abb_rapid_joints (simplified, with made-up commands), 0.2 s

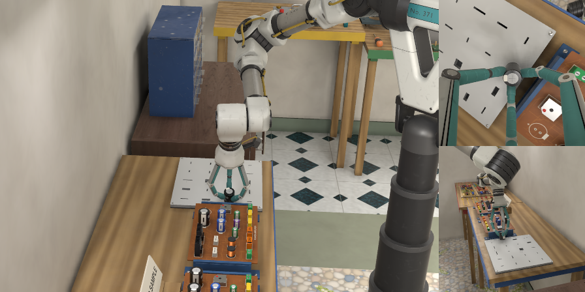R joints 7 64 -46 123 49 -96 5, 287 -411 33, -23 -23 -94, 66 67 -33, 21, tips 0 -17 197, 12 14 199, -14 7 199. Torso joints 523. Base. Camera 1445 791 1033, -61 -65 -45, -74 67 2
MoveAbsJ [7.3,64.4,-45.9,122.7,48.6,-95.8,5.0], v10, fine, tool0;
g_MoveTo 21.3;
Set_thumb [0.0,-16.6,196.9];
Set_index [12.3,14.1,199.3];
Set_middle [-14.4,6.8,199.5];
Set_torso [522.9];
Set_base [0.0,0.0,0.0];

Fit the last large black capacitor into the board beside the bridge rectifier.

MoveAbsJ [3.5,68.8,-43.4,125.6,49.5,-89.2,5.9], v100, fine, tool0;
g_MoveTo 52.2;
Set_thumb [0.0,20.6,179.8];
Set_index [-32.6,-18.3,169.6];
Set_middle [33.7,-19.5,168.6];
Set_base [0.2,0.1,0.0];
